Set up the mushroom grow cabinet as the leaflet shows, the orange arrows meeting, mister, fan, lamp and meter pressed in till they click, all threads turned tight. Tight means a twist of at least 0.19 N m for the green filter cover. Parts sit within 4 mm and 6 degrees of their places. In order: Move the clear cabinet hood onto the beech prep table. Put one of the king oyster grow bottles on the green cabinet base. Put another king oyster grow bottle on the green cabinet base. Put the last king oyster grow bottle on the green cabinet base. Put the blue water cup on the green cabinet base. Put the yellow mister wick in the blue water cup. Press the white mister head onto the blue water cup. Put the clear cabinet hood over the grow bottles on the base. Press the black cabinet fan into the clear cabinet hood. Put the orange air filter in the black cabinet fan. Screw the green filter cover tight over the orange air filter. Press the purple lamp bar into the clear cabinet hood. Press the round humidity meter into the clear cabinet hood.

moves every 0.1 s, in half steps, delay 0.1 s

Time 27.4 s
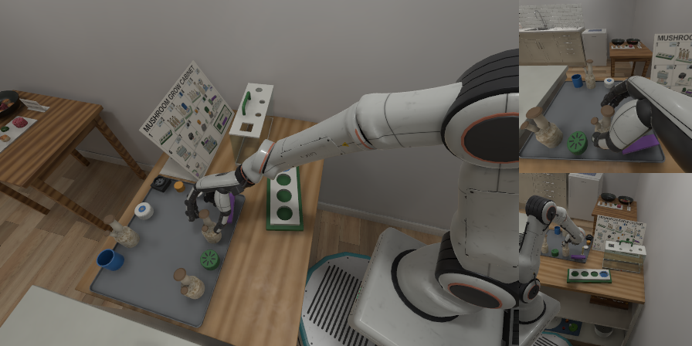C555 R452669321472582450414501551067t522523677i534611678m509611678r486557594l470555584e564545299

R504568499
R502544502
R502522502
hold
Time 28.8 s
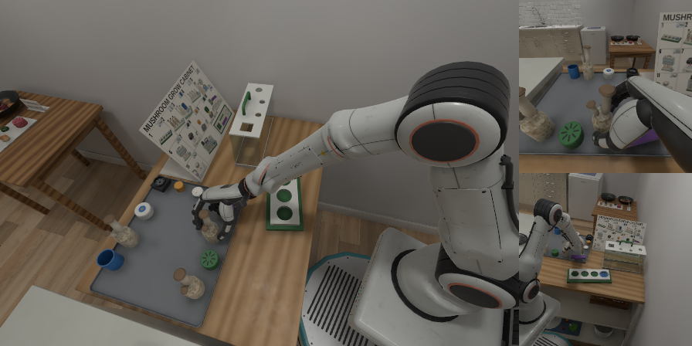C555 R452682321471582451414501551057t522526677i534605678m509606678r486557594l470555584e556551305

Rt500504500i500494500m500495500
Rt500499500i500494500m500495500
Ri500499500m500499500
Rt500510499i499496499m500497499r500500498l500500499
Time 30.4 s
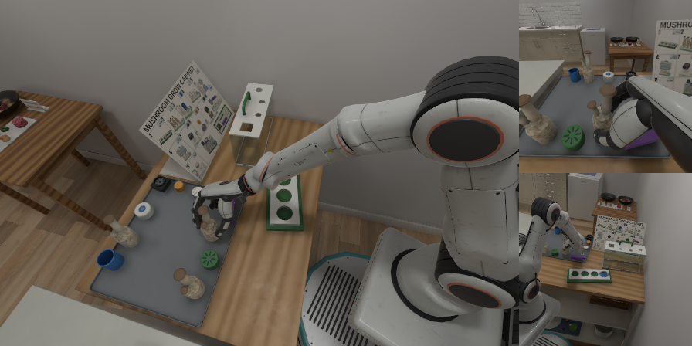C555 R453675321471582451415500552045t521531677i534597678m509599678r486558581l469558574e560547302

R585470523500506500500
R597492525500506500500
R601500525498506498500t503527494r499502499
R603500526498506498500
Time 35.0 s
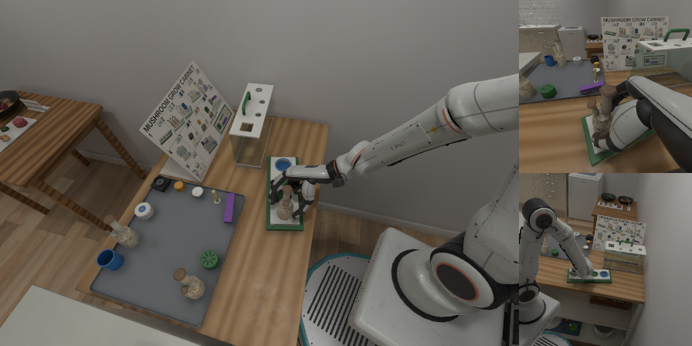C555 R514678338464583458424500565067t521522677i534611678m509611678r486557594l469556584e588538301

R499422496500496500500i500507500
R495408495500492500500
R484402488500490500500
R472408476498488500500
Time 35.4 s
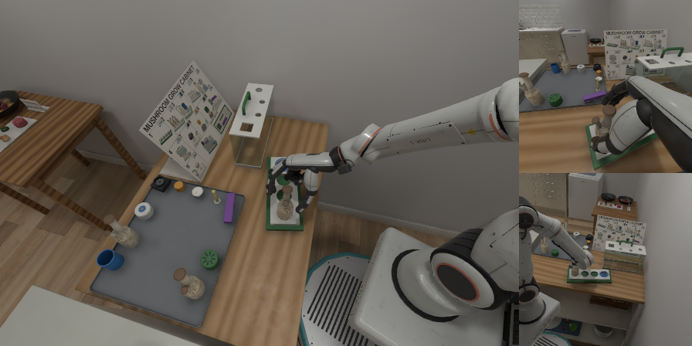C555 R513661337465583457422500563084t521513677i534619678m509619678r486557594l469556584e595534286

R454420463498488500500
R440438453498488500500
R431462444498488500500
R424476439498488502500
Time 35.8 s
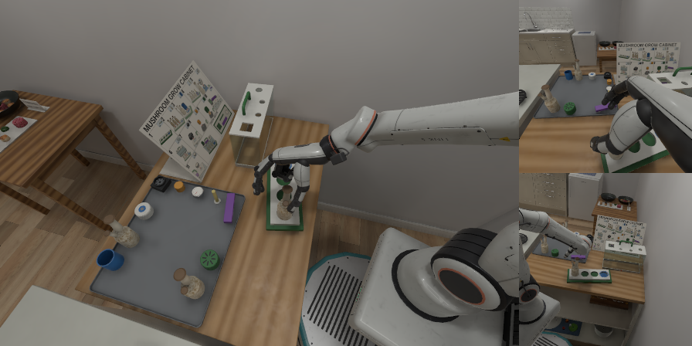C555 R503645328469583454417500556084t521513677i534619678m509619678r486557594l469556584e601534275

R421488433498488502500
R421496433498488502500
R421500433498488502500
R421500435499490504500
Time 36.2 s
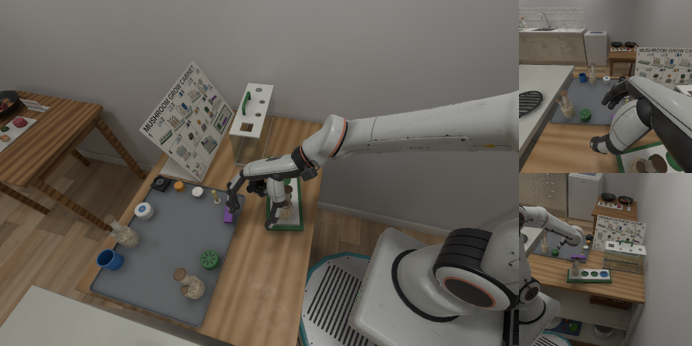C555 R486644314474583451412501548084t521513677i534619678m509619678r486557594l469556584e599534277

R421498435499490504500
R421498433498490502500
R423500435498490502500
R428500438498490502500
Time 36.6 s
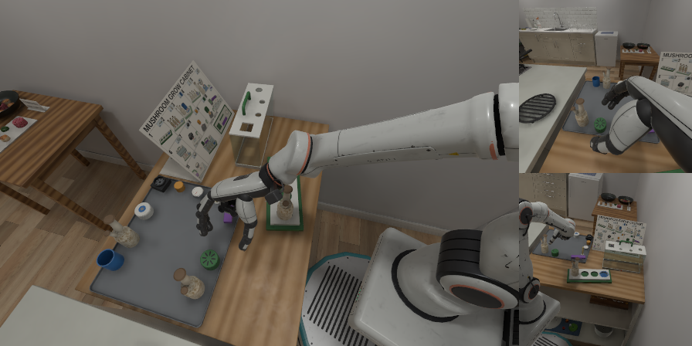C555 R469643299478583448409501541084t521513677i534619678m509619678r486557594l469556584e591534281

R442498450499494504500
R458498464499496504500
R479498481
hold
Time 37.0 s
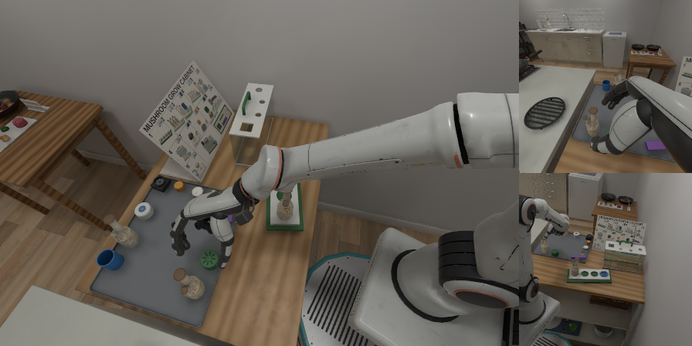C555 R458644289481583447407501536084t521513677i534619678m509619678r486557594l469556584e583536283

R502498500
hold
R498498498t500504500i500498500m500497500
R480498487t500506500i500496500m500495500
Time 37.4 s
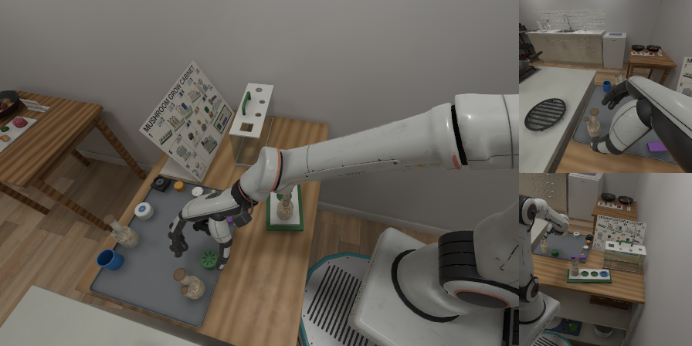C555 R457644289480582447407500536084t521513677i534619678m509619678r486557594l469556584e583536283

R457500470i500496500m500495500
R438508455t500504500i500495500m500495500
R432518452t500501500i500499500m500499500
R454552467t500509499i499495499m500496499r500500498l501500498
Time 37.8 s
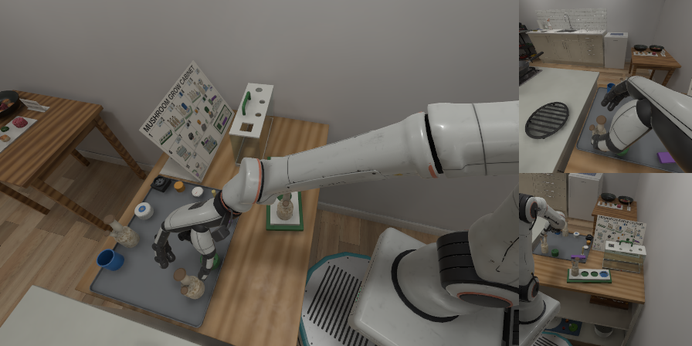C555 R447645282480582447407501536073t521519677i534614678m509613678r486557594l469556584e576537284

R486586488t500500499i500499500m500499500r499500500l501499500
R502602502t500508499i500495499m500495499r500500498l501500499
R505602503t500497500i501500500m500500501r500500501l500500501
R504598501l500500501
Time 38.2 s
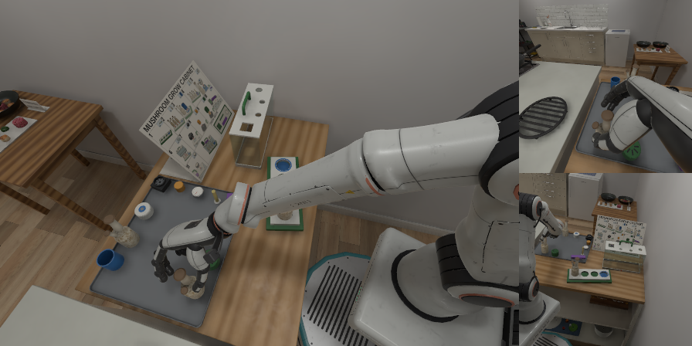C555 R443666279481582447406501535063t521525676i534610677m509610677r486557593l470556583e560544287

R504586501i500502501
R505566503m500501500
R503544504
R502522502
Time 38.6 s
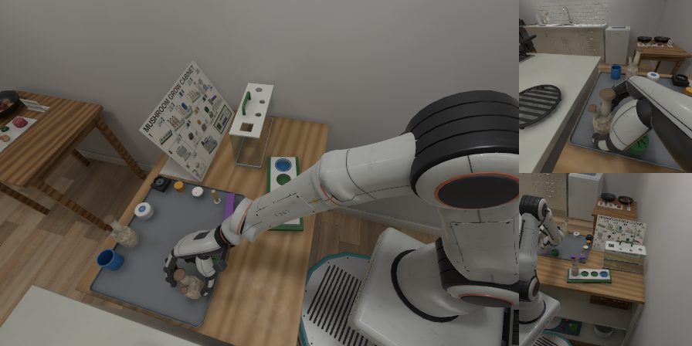C555 R443681279480582447407501536069t521521676i534612678m509611678r486557594l470555584e552549289

hold
hold
R502496502500500500500
hold
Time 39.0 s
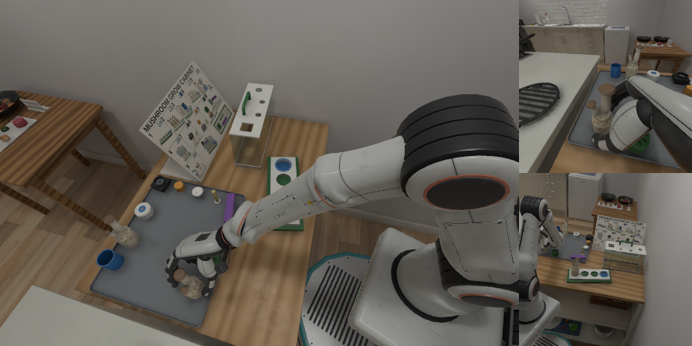C555 R443683279480582447407500536069t521521676i534612678m509612678r486557594l470555584e550551290

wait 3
R504498499
hold
R504496501
hold
hold
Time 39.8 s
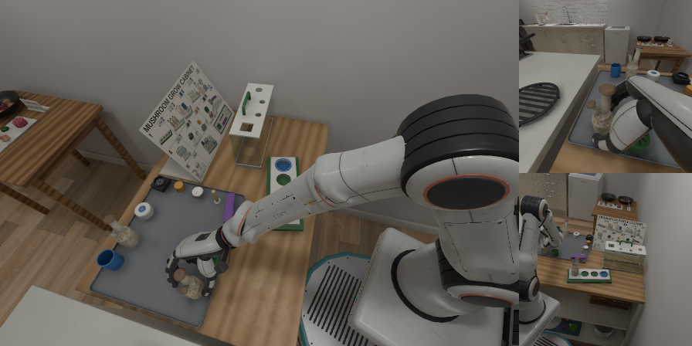C555 R443683279480582447407501536069t521521676i534612678m509612678r486557594l470555584e550551290

hold
Rt500505501i500494500m500495500
hold
Rt500505500i500494500m500495500
Rt500505500i500494500m500495500
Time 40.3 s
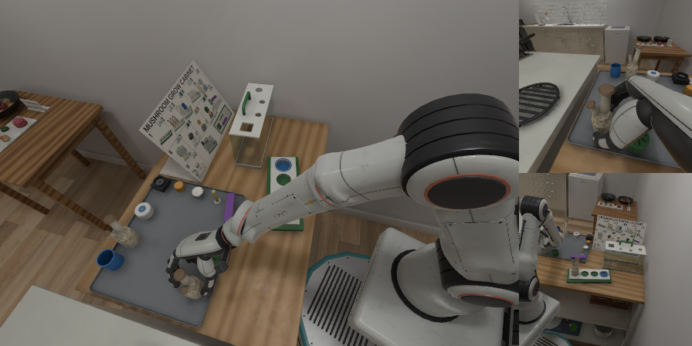C555 R443682279480582447407501536060t521525677i534607678m509607678r486557594l470555584e550551290

Rt500505500i500493500m500495500
Rt500504500i500493500m500495500
Rt500500499i500493500m500495500
Ri500498500m500495500
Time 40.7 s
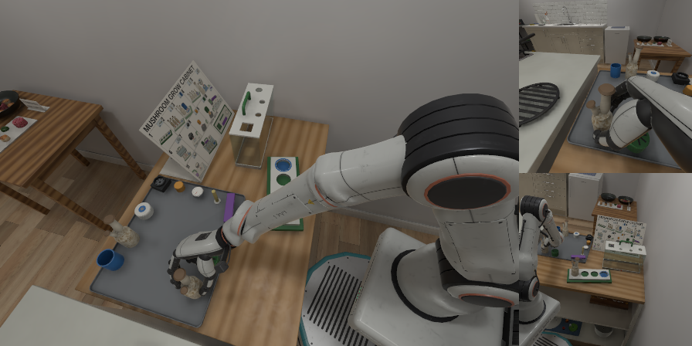C555 R443682279480582447407501536050t522529677i534599679m509601678r486557594l470555584e550551290

Rm500494500
Rm500494500
Rt501510499i499493498m500497498r500500499l500500499
Rt501520497i499488497m499493497r500500496l501500496
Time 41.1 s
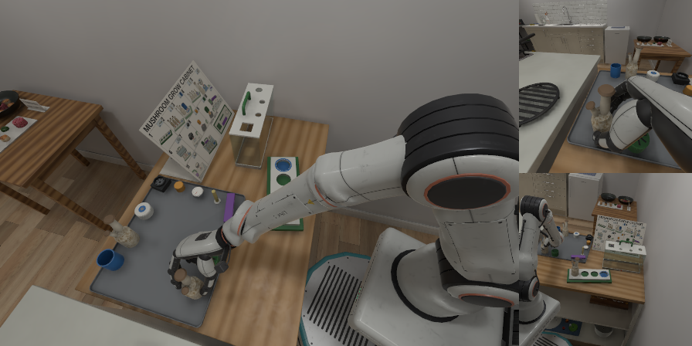C555 R443682279480582447407501536049t521527676i534598679m509597679r486557594l470555584e550551290

Rt502528495i498486497m499490496
Rr500500496l501501496
Ri498486497m500489496r500500496l501501496
Rr500500496
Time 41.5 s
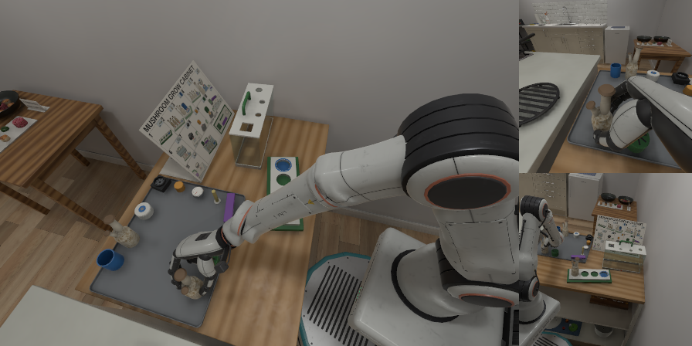C555 R443682279480582447407501536046t521530677i534597678m508597678r486557589l470556580e550551290

Rr500501496l500501497
Rr499501496l500501497
hold
R502484500r499501496l500501497
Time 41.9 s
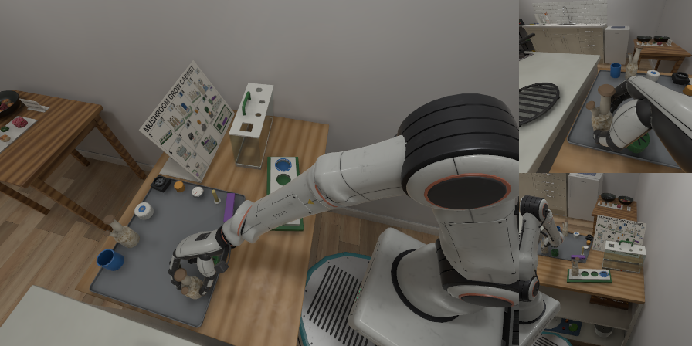C555 R443682279480582447407501536046t521529677i534596678m509597678r486557584l470558576e550551290

R502456500
R504426501500502500500
R507402503500504500500t502526494r500502498l500501498
R509394505500504500500
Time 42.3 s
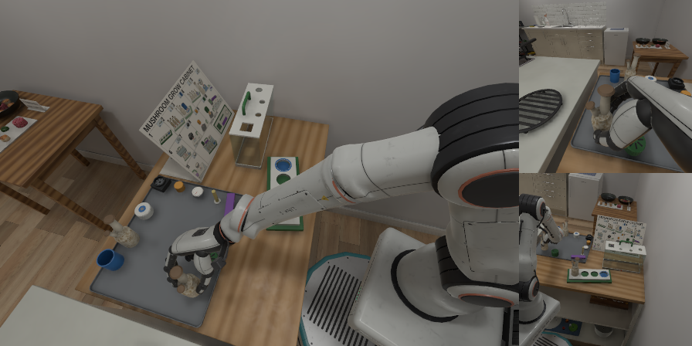C555 R443669279479582447407500538046t521529677i534596678m509597678r486558581l469559573e559545287

R512392510500506500500
R519398519500506500500r500502499
R526396526500504500500
R536404535500504498500
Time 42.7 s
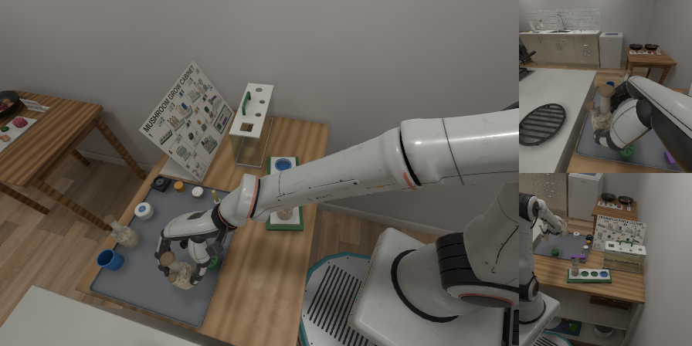C555 R447647283476582448409500542045t521530677i534596678m509597678r486561579l469559572e575537283

R545410544500504498500
R553424554500504498500
R560434561500504498500
R567448568500506498500
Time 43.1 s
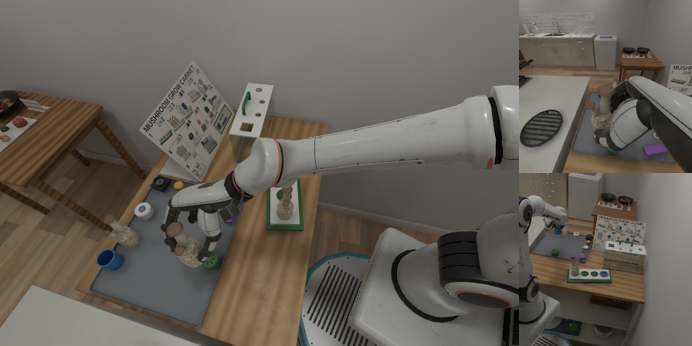C555 R457630294474582449411500546045t521530677i534596678m509597678r486561579l469559572e591534280

R572460572500506498500
R572472574500504498500
R574482575500504498500
R577490579502504498500
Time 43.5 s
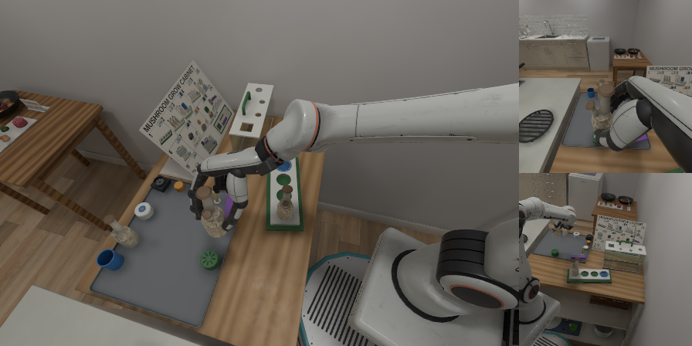C555 R470623308471582451413499550045t521530677i534596678m509597678r486561579l469559572e599534277

R577496577502504498500
R575498579500504498500
R575500579500504498500
R577500579499504496500
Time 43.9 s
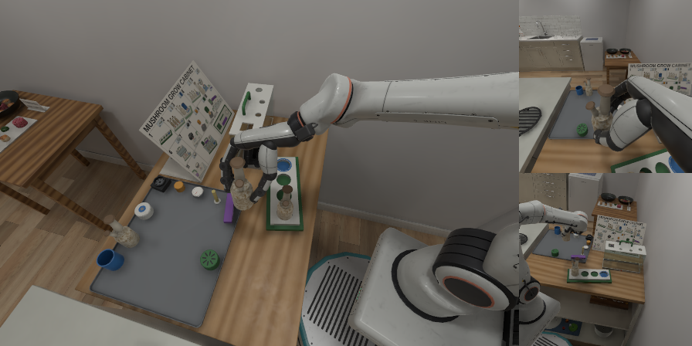C555 R487622327469582452416499554045t521530677i534596678m509597678r486561579l469559572e603534273

R577500577499506496500
R575504577500506498500
R574510575500504498500
R570528572502504498500
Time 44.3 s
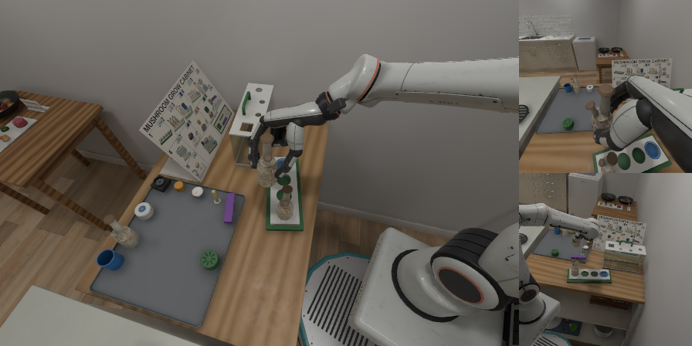C555 R501623341467582453418499557045t521530677i534596678m509597678r486561579l469559572e602534274

R563548567502504498500
R551572553500506498500
R536590535500506498500t504526494i498485496
R519600515500506498500
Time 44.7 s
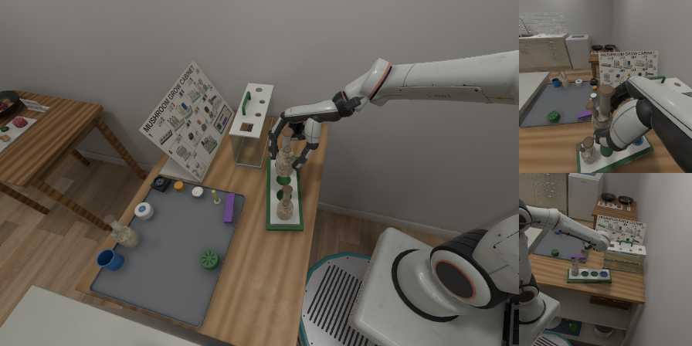C555 R513635355465582455420500560045t521530677i534596678m509597678r486561579l469559572e598534282

R509608505502506498500
R504608499502506500500
R502606498502506500500
R502592498502506498500
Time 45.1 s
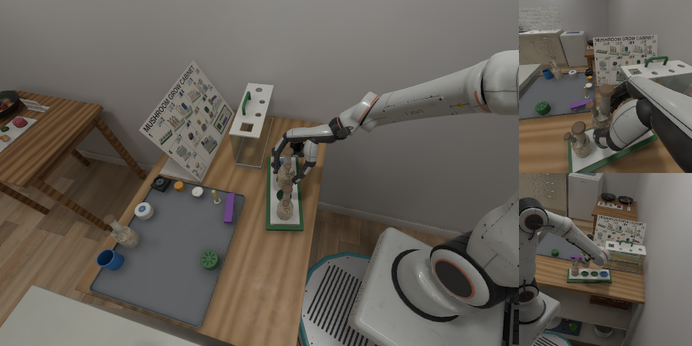C555 R515657356464582456423500563045t521530677i534596678m509597678r486561579l469559572e593536295

R502572498
R504548497502504500500
R502520498
hold
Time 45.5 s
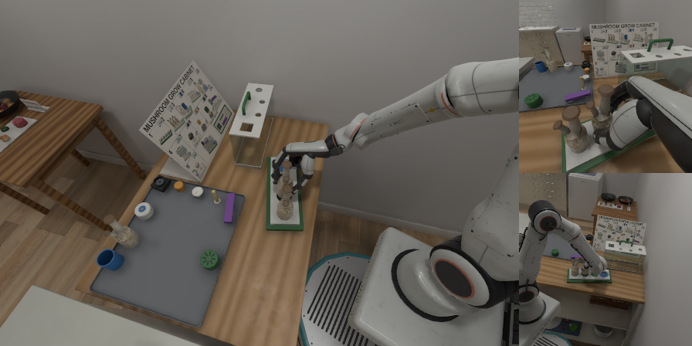C555 R515671356464583457424501565045t522530677i534596678m509597678r486561579l469559572e589539305

hold
hold
R502500500
hold
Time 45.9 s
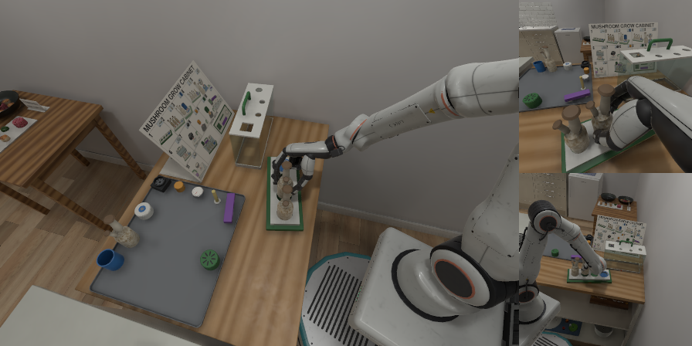C555 R515671356464583458424500566045t522530677i534596678m509597678r486561579l469559572e589539305

R500508500
R500516500
R500520498
R500520500
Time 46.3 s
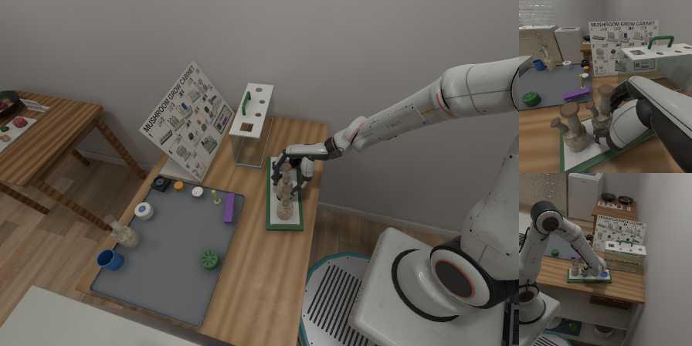C555 R515674356464583457424501565045t522530677i534596678m509597678r486561579l469559572e588540308

R500520500
R502520500502500500500
hold
R502502498
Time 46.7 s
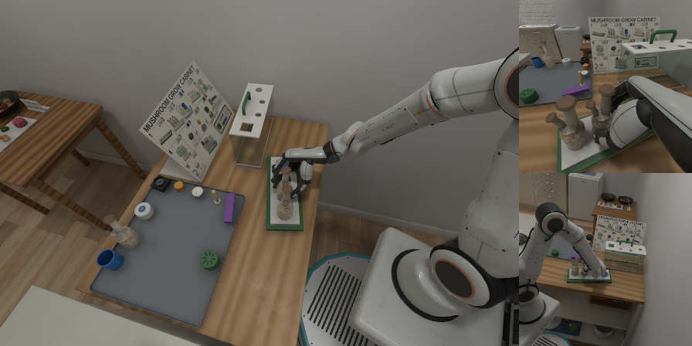C555 R515678356464583458424500565045t522529677i534596678m509597678r486561579l469559572e587542311

Rt501526494m500490497
hold
Rt501520496i499489497m500492498
Rt500507499i499496499m500497499
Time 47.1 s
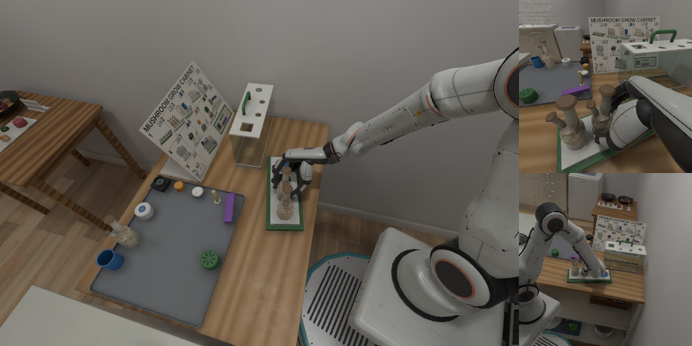C555 R515678356464583458424500565045t522530677i534596678m509597678r486561579l469559572e587542311

Rt500499500i500501500m499500500
Rt500499500m500501500
Rt500498500i500502500m500502500
Rt500498500i500502500m500502500
Rt500495500i500507500m500508500r500499502l500499502
R500500500t500493500i500511500m500511500l501496504
Rt500496500m500509500r500497509l500499506
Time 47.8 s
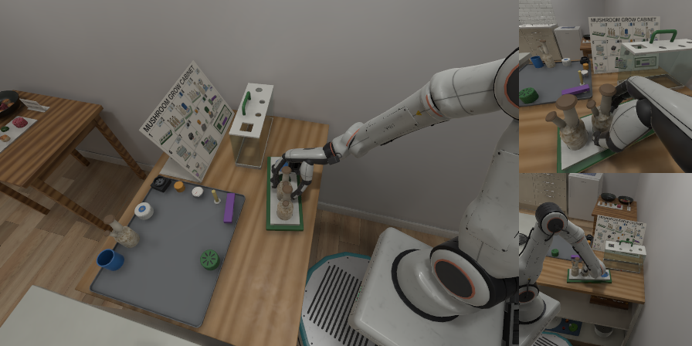C555 R515679356464583458424500565057t522524677i534603678m509603678r486560580l469559573e587542311

Rt499500500r500498506l502497506
Rt500502500l501499507
Rr500498505l501499506
Ri500499500
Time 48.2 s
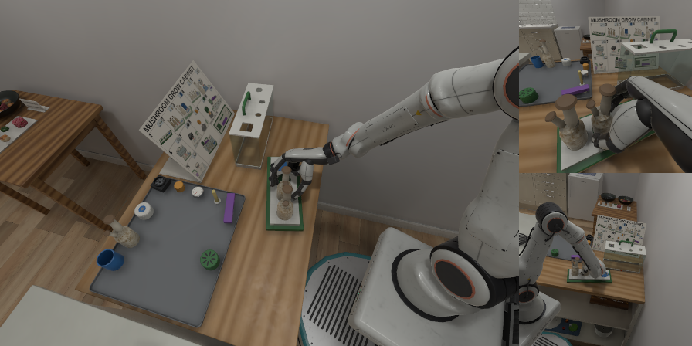C555 R515679356464583458424500565066t521523677i534610678m509610678r486558587l470555581e587542311

hold
Rr500500502l500500501
Rr500501502
hold
Rr500501502
hold
R500498498
hold
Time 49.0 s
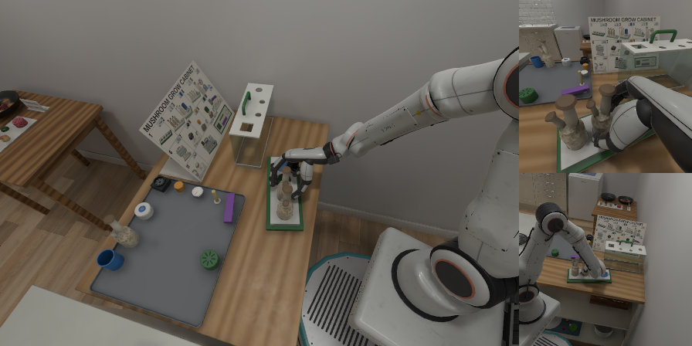C555 R515679356464583458424500565065t521523677i534609678m509610678r486557594l469556584e587542311

R500500498
hold
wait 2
R502470498t500495500i500505500m500505500
R500440498t500490500i500510500m500510500
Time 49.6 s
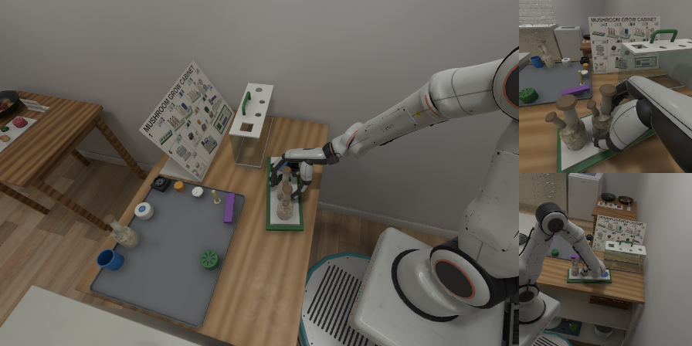C555 R515678356464583458424500565065t521523677i534609678m509610678r486557594l469556584e587542311

R500414500500498500500
R500400500
R498392500498496500500
R489396496
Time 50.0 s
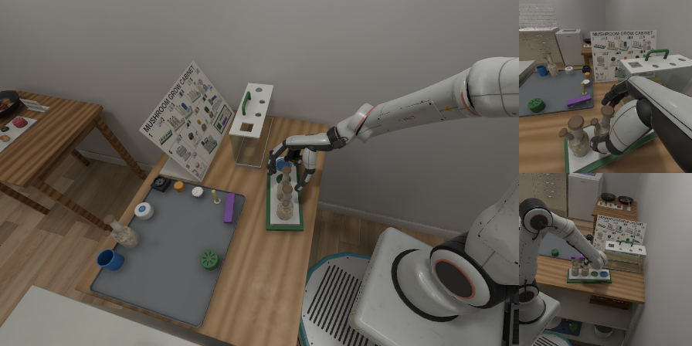C555 R514656356464583458424500565084t521513677i534619678m509620678r486557594l469556584e593536294

R458418488498494500500
R426442481
R405472476498494500500
R397490476
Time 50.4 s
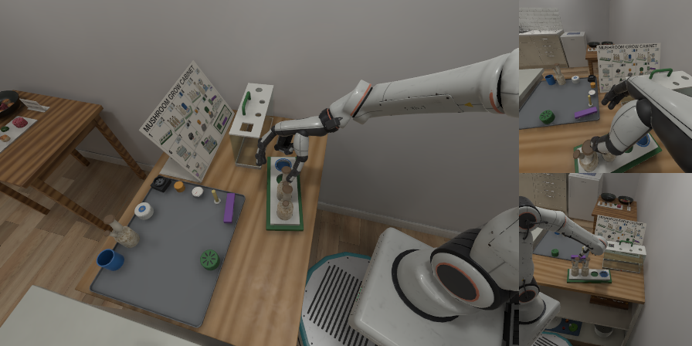C555 R501643352466583456421501562084t521513677i534619678m509620678r486557594l469556584e593535289

R395500474500496502500
R395498474
R394498472501498504500
R396498472501498504500
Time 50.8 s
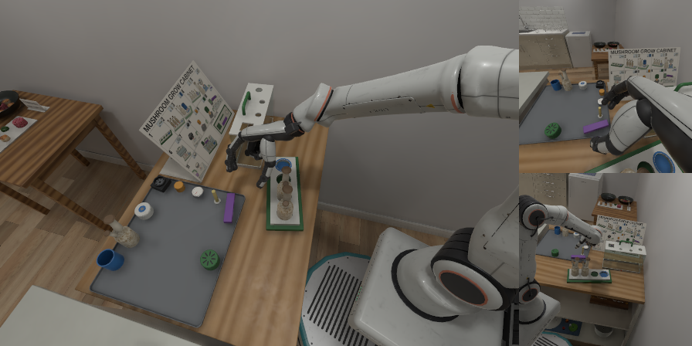C555 R481643347468583455420501560085t521513677i534619678m509620678r486557594l469556584e587536293

R397500474501498504500
R395498474501498504500
R395498474500498502500
R397498474500498502500
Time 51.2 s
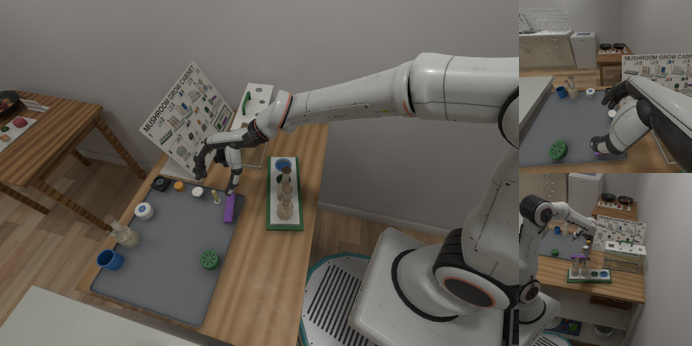C555 R458644341469583453418501557085t521513677i534619678m509620678r486557594l469556584e577539297

R396498472501498504500
R397498474501498504500
R397498474501498504500
R395498474
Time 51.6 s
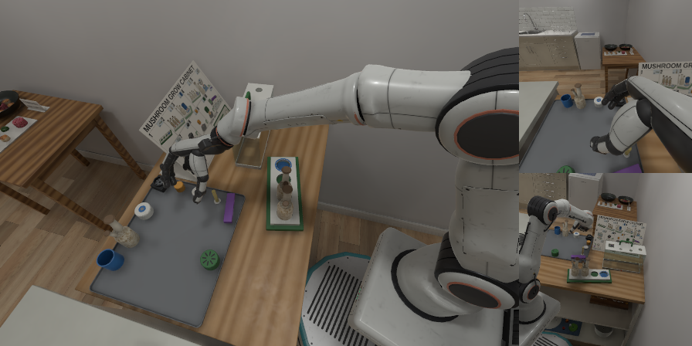C555 R435644335470583452416502554085t521513677i534619678m509620678r486557594l469556584e564545301

R397498474501498504500
R397496474
R399498473501498504500
R405498474
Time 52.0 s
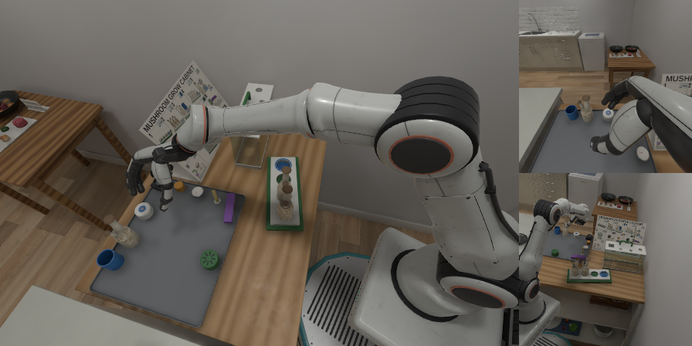C555 R413644330472583451415501552085t521513677i534619678m509620678r486557594l469556584e550555303

R420498480501500504500
R439498485
R469498493
R491498497
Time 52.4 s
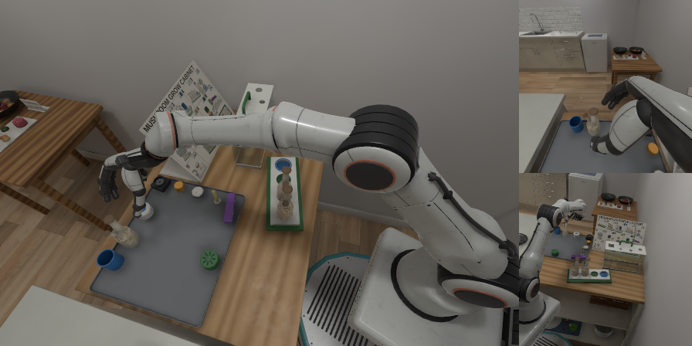C555 R397644325472583451414501551085t521513677i534619678m509620678r486557594l469556584e537566304

hold
hold
hold
hold
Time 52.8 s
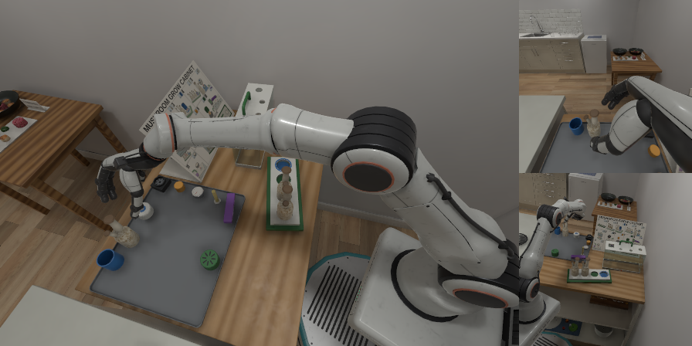C555 R396644325471582451414500552085t521513677i534619678m509620678r486557594l469556584e538566304

R505498503
hold
hold
hold
R482488491t500508500i500496500m500495500
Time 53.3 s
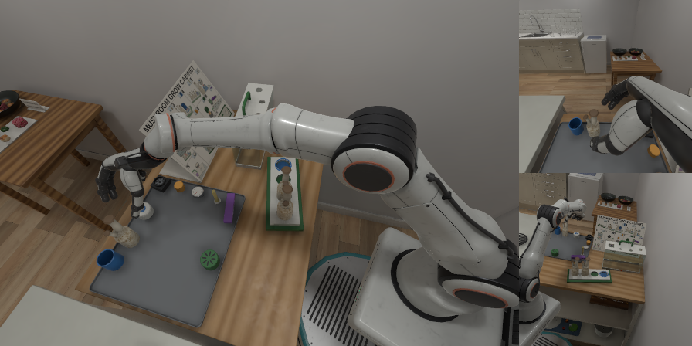C555 R397644326470582451414500552085t521513677i534619678m509620678r486557594l469556584e538566304

R463482482
R445504470500498500500i500496500m500495500
R439536469t500499500i499500500m500499500
R452572477t500505499i499497499m500497499r499500499
